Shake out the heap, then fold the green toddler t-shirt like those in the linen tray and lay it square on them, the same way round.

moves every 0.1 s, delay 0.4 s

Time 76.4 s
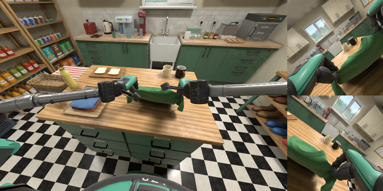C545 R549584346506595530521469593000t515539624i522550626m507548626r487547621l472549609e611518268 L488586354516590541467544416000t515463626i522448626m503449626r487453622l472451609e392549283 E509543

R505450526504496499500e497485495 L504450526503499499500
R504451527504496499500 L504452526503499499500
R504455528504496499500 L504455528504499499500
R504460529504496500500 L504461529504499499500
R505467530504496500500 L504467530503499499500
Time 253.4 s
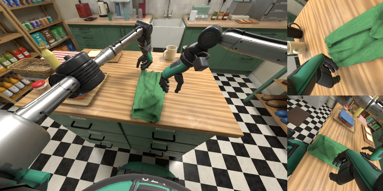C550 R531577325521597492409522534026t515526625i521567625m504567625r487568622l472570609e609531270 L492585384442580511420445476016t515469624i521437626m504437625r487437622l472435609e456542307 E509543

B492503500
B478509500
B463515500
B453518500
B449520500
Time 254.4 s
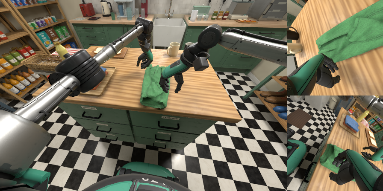C549 R531577325521597493409522535026t515526625i521567625m504567625r487568622l472570609e610531272 L492585385442581511420445476016t515469624i521437626m504437625r487437622l472435609e457542308 E509543

hold
hold
hold
hold
hold
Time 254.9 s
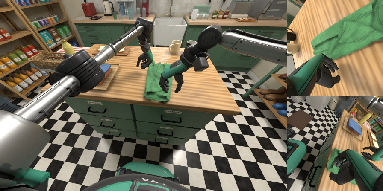C550 R531577324521597492409522534026t515526625i521567625m504567625r487568622l472570609e609531270 L492586384442580511420445477016t515469624i521437626m504437625r487437622l472435609e456542306 E509543

hold
hold
hold
R500499499501501501500t500498500i500502500m500502500r500502500l500502500 L499497497500498497500t500502500i500499500m500499500r500498500l500499500
R501499499501503502500t500493500i500507500m500507500r500507500l500507500 L497495496500497495500t500507500i500493500m500493500r500493500l500493500
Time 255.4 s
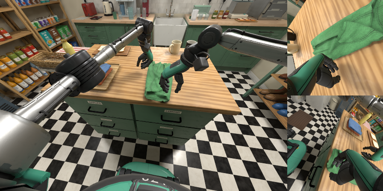C550 R531577325521597492409522534026t515526625i521567625m504567625r487568622l472570609e609531270 L492585384442580511420445476016t515469624i521437626m504437625r487437622l472435609e456542307 E509543

R502500499502505503500t500490500i500510500m500510500r500510500l500509500 L496495494500495493500t500512500i500488500m500488500r500488500l500488500
R503500499502505504500l500508500 L496495493500494491500t500513500i500487500m500487500r500487500l500488500
R503501500503506504500i500504500 L496494491500493490500l500492500
R503501499503506505500 L496494489500492489500
R503501499503507505500 L496494485500491488500
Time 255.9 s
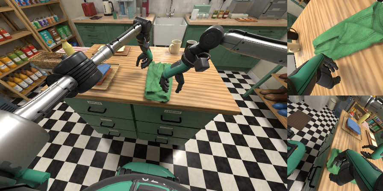C550 R531577325518598493410519538038t515521625i521574625m504573625r487574622l472576609e611532269 L492584383446584509418450473029t515475624i521431626m504431625r487431622l472428609e452543307 E509543

R504502499503508505500 L496495483500491486500
R504502499504509506500 L497496481500490485500
R503503499504509506500 L497497478500490485500
R503503498504509506500 L498497475500490485500
R503504498504509507500 L498498474499489484500
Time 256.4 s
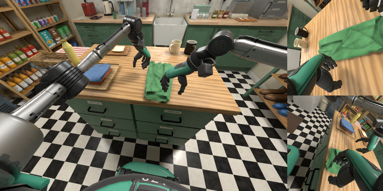C550 R533578325509600496414510549046t515516625i521577625m504577625r487578622l472580609e615533263 L491582376463593504414468461046t515484624i521423626m504423625r487422622l472421609e437551305 E509543

R502504498504509507500 L499499473499489484500
R502505499504509507500 L499500471500489484500
R501505498506511506500 L500500469503491486500e468518475
R501506498507512507500 L501502468506492487500
R501506497509513507500 L503503466508493488500
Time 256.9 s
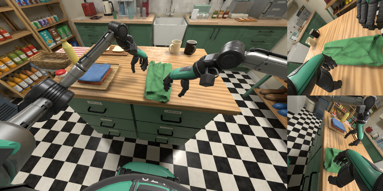C550 R534580324497600503422496563046t515516625i521577625m504577625r487578622l472580609e620536256 L491581364490599500417492445046t515484624i521423626m504423625r487422622l472421609e421563297 E509543

R501507497509513507500 L504506464508494489500
R500507497508512506500 L505507464508495490500
R500508498507511506500 L505508466507495491500
R500507498507510505500 L505508469506495492500
R500506498506508504500 L505507471506496493500
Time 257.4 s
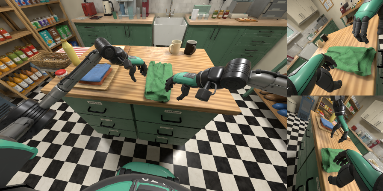C550 R534583324488598518439479576046t515516625i521577625m504577625r487578622l472580609e624539247 L493582348512599512427517434046t515484624i521423626m504423625r487422622l472421609e406572282 E509543

R500505499505507503500 L505506475505496494500
R500504500504506503500 L504505480504497495500
R499503499503504502500 L502504488
L501502495
R500500500 L501500500500500500500
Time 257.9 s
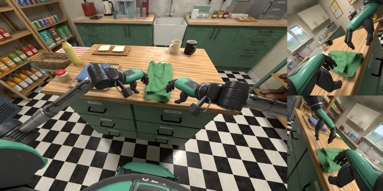C550 R534587324483594531455465582046t515516625i521577625m504577625r487578622l472580609e625543243 L497586332524593526437536431046t515484624i521423626m504423625r487422622l472421609e398577268 E509543

hold
L500500500
R500500500t500498500i500502500m500502500r500502500l500502500 Lt500502500i500498500m500498500r500498500l500498500
R500503501t500494500i500506500m500506500r500506500l501503500 L500502499t500506500i500494500m500494500r500494500l500494500
R500506502499500500500l501503500 L500506499500500501500
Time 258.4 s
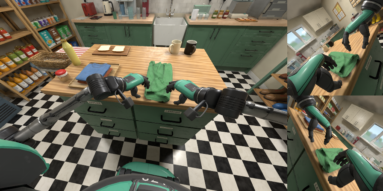C550 R534587323483593533457462582046t515516625i521577625m504577625r487578622l472580609e625545242 L497587330525593527438537431046t515484624i521423626m504423625r487422622l472421609e397578265 E509543

R500509502498500499500l500503500 L501509499499500501500
R500510502498499499500l499503500 L501511498498500501500
R500511502498499499500e499500504 L501513498498500501500
R500512502l500501500e499500504 L500515499499501502500
R500513501 L500515499
R500514499 L499515500
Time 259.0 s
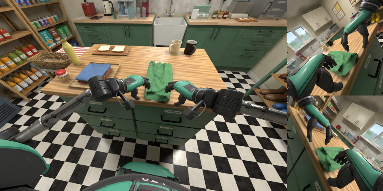C550 R534591324484594531457465583058t515511625i521583625m504583625r487584622l473585609e625546243 L498590329524593526437536431057t515489624i521417626m504417625r487416622l472415609e398579264 E509543

R500513499 L500514500
R501511499 L499513499
R501509500 L499510499
R501507500 L499508500
L500505500
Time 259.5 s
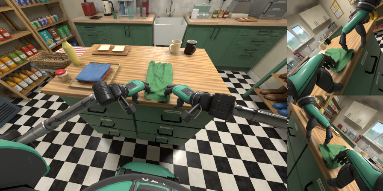C550 R534598325484594530456466583058t515510625i521583625m504583625r487584622l473586609e624547244 L498598329523594525436534431058t515489624i521417626m504417625r487416622l472415609e397580262 E509543

R500501499
hold
hold
R500500500
L500501500
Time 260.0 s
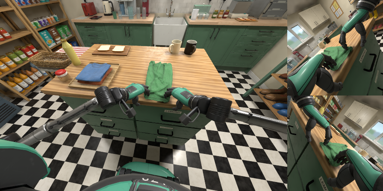C550 R534600324484594530456466583058t515510625i521583625m504583625r487584622l473586609e624549244 L497601328523594525436534431058t515489624i521417626m504417625r487416622l472415609e397581260 E509543

R500501500 L500502500
R500502500 L500503500
R500501500 L500503500
hold
R500500500 L500502500
Lm501500500
R500501500
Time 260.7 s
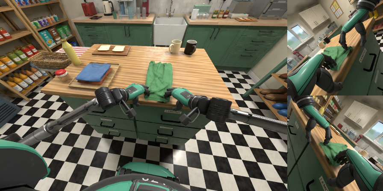C550 R534601324484594530456466583058t515510625i521583625m504583625r487584622l473586609e624549244 L497602329523594525436534431058t515489624i521417626m504417625r487416622l472415609e397581260 E509543

hold
hold
hold
R500501500
R500501499 L500501499
R500500498 L500501498
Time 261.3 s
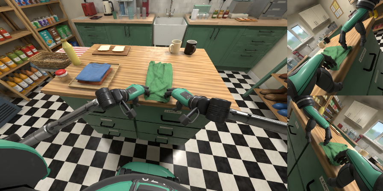C550 R534601324484594530456466583058t515510625i521583625m504584625r487584622l473586609e624549244 L497602329523594525436534431058t515490624i521417626m504417625r487416622l472415609e397581260 E509543

R500500497 L499501496
R499501495 L499500495m499501501
R499501494 L499500495
R499500494i501499501 L500501494
R499500494 L499501493m500502500
R499501493m500498501 L499501493
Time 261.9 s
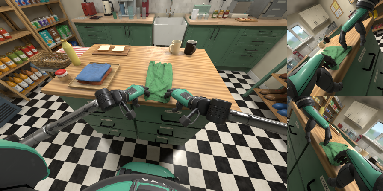C550 R534601323484594531456465583059t515510625i521584625m504584625r487584622l473586609e624549243 L497602327523594525436534431059t515490624i521417626m504415626r487416622l472415609e397581259 E509543

R499501493i500499500 L499501493m501503499
R499501493m500498500 L499501494
R499501494 L499501494m501504499
R499501495 L499500495
R499501496 L500501496
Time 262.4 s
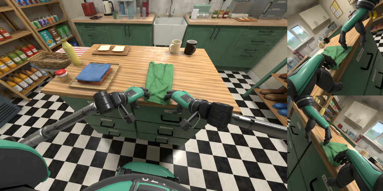C550 R534601320484594531456465583059t515510625i522584626m504584626r487584622l473586609e625549242 L497603324523594526436535431059t515490624i521417626m503415626r487416622l472415609e395581257 E509543

R500501497m500498500 L500501497
R500501498i499499499
hold
hold
Ri500499500
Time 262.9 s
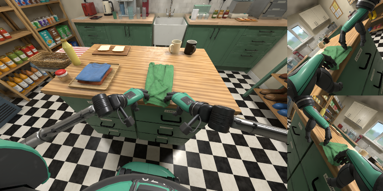C550 R533601318484594531456465583058t515510625i521584626m504584626r487584622l473586609e625549240 L497603322523594526436535431058t515490624i521417626m504416625r487416622l472415609e395581256 E509543

Rt500502500i500496500m500496500r500497500l500497500 Lt500497500i500502499m500504500r500503500l500503500
R500501501499501500500t500508500i500491501m500491500r500492500l500491500 L500501501500499499500t500491500i500508499m500508500r500508500l500509500
R499501501500501500500t500512500i500488501m500488500r500488500l500488500 L501501501t500488500i500512500m500512500r500512500l500512500
R499501501t500511500i500488500m500487500r500488500l500488500 L502501501500499499500t500489500i500512500m500512500r500512500l500512500
R499502501501500501500t500511500i500487500r500487499l500488500 L502501501500499499500t500490500i500511500m500499500r500512500l501512500
R499502502t500510500i500492499m500501499r500494499l500495500 L501502501500499499500t500490500i500508500m500496500r500505500l501505500
R499503501500501501500t500504499i500492499m500504499r500494500l500495500 L501502501501500499500t500497500i500505500r500506500l500505500
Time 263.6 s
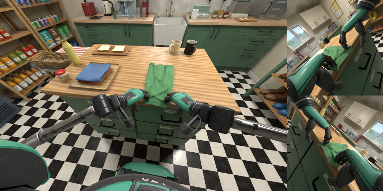C550 R533601318484594531457465583046t515517625i521577626m504579626r487577622l472577609e625550241 L497602322524593526437536431046t515482624i521424625m504420625r487423622l472423609e395581255 E509543

R499503501501501501500t500505500i500496499r500496500 L502502501t500496500i500506500l500502500
R499502502t501503499i500494499m500496500r500498500l500499500 L502501502501500499500t501497499i500504499m500502500r500499500l500498500
R499501502501500500500t501513496i500490497m500492499 L502501502t502486496i500508497m500506499
R499501502501500500500t500501500i500494499m500496500r500499500l500499500 L502501502501500499500t500498500i500503500m500505500r500501500l500501500
R499501502501500501500i500496500m500494500l500499500 L502500502501500499500m500508500
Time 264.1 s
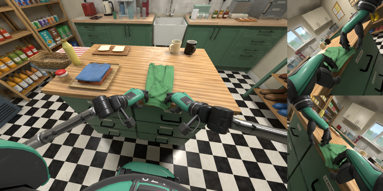C550 R532601318482592534458462582029t515529624i521569626m504576625r487564622l472566609e625551241 L498602322526592528438538432031t515472625i521433626m504419625r487436622l472435609e395582255 E509543

R499501502501500501500m500497501 L501499501501500499500m500511501
R499500503501500501500m500496501 L502500502501500499500m500512500
R498500503501500501500m500495500 L502500503502500499500t500494498i500505499m500501499r500502500l500502500
R499501503502500501500m500495500 Lt502481494i500512497m500502498r500503500l500503500
R499501503t501510497i500495499m500498499r500497500l500496500 L501500502501500499500t502476491i499514495m500503497
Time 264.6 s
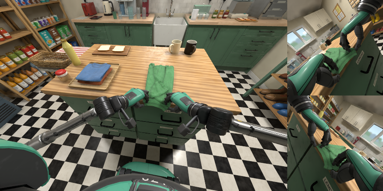C550 R531600319481591536458459581019t515532624i521563625m504568625r487562621l472565609e625551241 L499602323528591530439541432019t515468624i521438626m504428626r487437622l472435609e396583254 E509543

Rt502520493i500490497m500496498 Lt502485495i499509497m500503499
Rt502518494r500497500 Lt501492497i499506498m500502500r500501500
Rt501508497i500495498m500498499 Lt501497499i500505499m500499501l500501500
Rt500502500i500496499m500499500l500499500 Lt501499500i500504499r500501500
Rt500499501i500498500m500500501r500499500 Lt500501501i500502500r500502500l500501500
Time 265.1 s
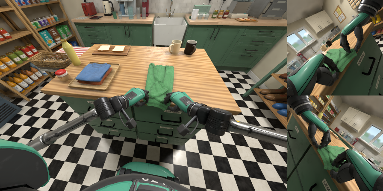C550 R531600320480590538459457580007t516540622i521559625m504564624r487560622l472562609e624552241 L500602324529590532439543433003t515457621i521444624m504433623r487440622l472438609e396583254 E509543

R500501500t500498501i500499500 Lt500502501m500499501
Rt500498501r500498500l500499500 Lt500503501i500501500l500501500
Rt500498501l500498500 Lr500501500
Rt499498501i500499500 Lt500502501l500501500
Rt500498500 Lt500502501
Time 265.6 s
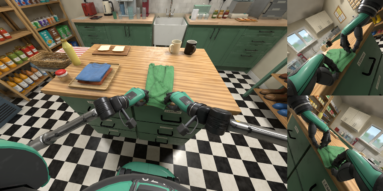C550 R531600320480590538459457580008t516539623i521559625m504563625r487558622l472560609e624552241 L500601324529590532439543433007t515460623i521444625m504432625r487442622l472439609e396583254 E509543

Rt500499500
Rt500499500r500499500
Lt500501500l500501500
R500501501499500499500 L501500501499500501500
R500500502498500498500 L502500502498500501500
R499500503497500498500 L503500503498500502500
R499500503497499499500t500499500 L503499503498500502500i500499500
R500500502497499499500i500501500 L503499503497500502500
R500500502498500498500 L503500503497500502500
L502500502
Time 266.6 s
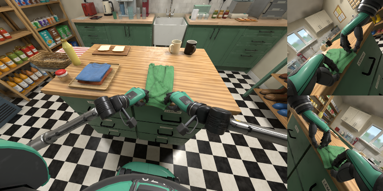C550 R531600320481591537458459581010t515536624i521559625m504563625r487556621l472558609e624552242 L500601324528591531439542433010t515463624i521445625m504432625r487442622l472441609e397584255 E509543

hold
hold
Rt500504499i500499500 Lt501497500i500500501m500501500
R500501501t501514496i499493498m500497499 Lt502487496i500506499m500503499
Rt503524491i499487496m501494498 L500501501t503476490i499511496m500506498
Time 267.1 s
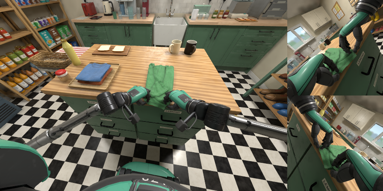C550 R531600321483593534457462582011t515535624i521559625m504563625r487556621l472558609e624551244 L501601325526593527438538431010t515463624i521445624m504432625r487442622l472441609e399584258 E509543

Rt504528487i499484494m501492497 Lt504470485i499516493m500509497r500501500
Li499517492l500501500
R500502501t503525487i499483493m500493497r500499500l500499500 L501502502r500502500
R500502502t503525487m500493497l500498500 Lm500504499
R500502502499500500500i499482493m500492497 L501501501l501501500
R500501502r500499500 L501501501t505478488r500501500
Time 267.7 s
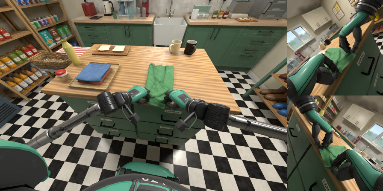C550 R531600321483593534457462582001t516543622i521558625m504561624r487556621l472558609e624551244 L501601325526593528438538431000t514454621i523445625m504439623r487443622l472442609e399584258 E509543

Rt503525487 L501501501l500501500
R500501501t503526486 L501500501t505478488i495517492m500505498l500501500
R500500501
R500499501l500499500 L500499500
L500499500i494516493
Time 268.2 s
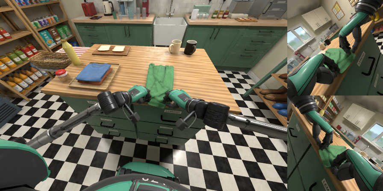C550 R530599322483593533457462582001t516543622i523558625m504560624r487554621l472556609e623551244 L501601326526593528438538431000t514451621i525446625m504439623r487445622l473443609e400584259 E509543

R500499500i497482492r500499500
L500499500
R500499500 L500498500i499518492
hold
hold
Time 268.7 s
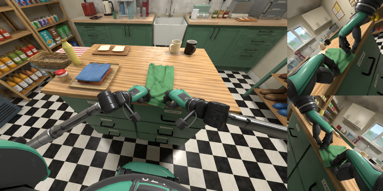C550 R530599322483593533457463582000t517543622i523558625m504560624r487554621l472556609e623551244 L502600325526593527438537431000t510449620i521446625m503437624r487446622l472444609e400584259 E509543

Lt511480490
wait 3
R500497501 L500497501r500501500
R500493502 L500493502500500501500
R500489503499500500500 L501489503
R501487504498500499500 L501487503499500501500l500501500
R501486504 L501486504
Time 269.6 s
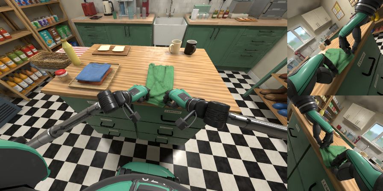C550 R530599322483593533457463582000t517543622i523558625m504560624r487553621l472555609e623551244 L502600325526593527438538431000t507449619i517446625m503435625r487445622l472444609e400584259 E509543

R500486504499500499500 L501486504499500501500
R500488503 L500488503499500501500
R500490502499500500500 L500491502
L500495501
R500498500 L500498500500500501500
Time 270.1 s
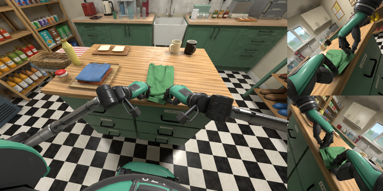C550 R530592323484594531457465583000t517543622i523558625m504559624r487553621l472555609e623548246 L502593327524593526437536431000t507449619i517447625m503435625r487446622l472444609e402583264 E509543

L500499500
hold
hold
R500496501 L500496501
R501492503499500499500 L501492502499500500500
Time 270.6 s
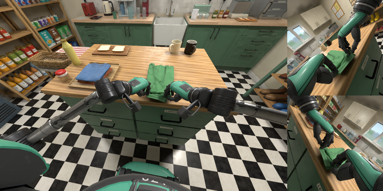C550 R530590324484594530457466583000t517543622i523558625m504559624r487553621l472555609e623547247 L502591328523594526437534431000t507449619i517447625m503435625r487446622l472445609e402583266 E509543

R501488505e500490505 L501488504
R501487505499499499500 L501487505499500501500
R501485506499499499500 L501485506499500501500
R502484508498500499500 L501483506499500502500
R502483509498500499500 L502481508498500502500
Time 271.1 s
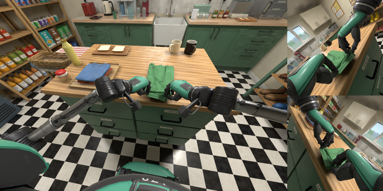C550 R531588325484594530456466584000t517543622i523558625m504559624r487553621l472555609e623545248 L502589328523594525437534430000t507449619i517447625m503435625r487446622l472445609e403582268 E509543

R502482511498500498500 L502481510498500502500
R502481513498500498500 L502480512498500502500
R502480515497500498500 L502480513498500502500
R502480516497500499500 L503480515498500502500
R503481517497500498500 L503481517497500502500
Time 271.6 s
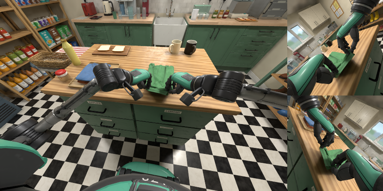C550 R531580329486595527455469584000t517543622i523558625m504559624r487553621l472555609e622541251 L503581332520595523436530430000t507449619i517447625m503435625r487446622l472445609e408580276 E509543

R503483517497500498500 L504482517498500502500
R503485518 L503484517498500502500
R502486518498500499500 L503486517498500502500
R503488518498500499500 L503486518498500502500
R503489517498500499500 L503488517499500502500
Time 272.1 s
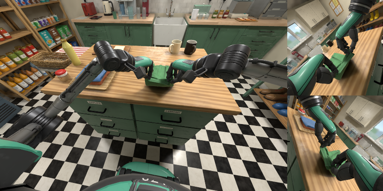C550 R533569337489597522454476586000t517543622i523558625m504559624r487553621l472555609e619536257 L504570340517597518435525428000t507449619i517447625m503435625r487446622l472445609e415575286 E509543

R503490517498500499500 L503489517499500502500
R502491515498500499500 L503491515499500501500
R502493514e493493509 L503492513499500501500
R502495511499500499500 L502495511499500501500
R502496509499501499500 L501495510
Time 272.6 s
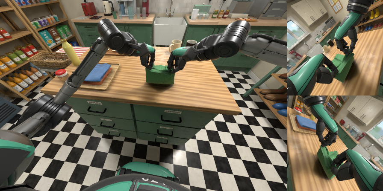C550 R534564345490598518454479586000t517543622i523558625m504559624r487553621l472555609e615534263 L505564348514598515434520428000t507449619i517447625m503435625r487446622l472445609e421570293 E509543

R501497505
R500498502 L500498502
hold
hold
hold
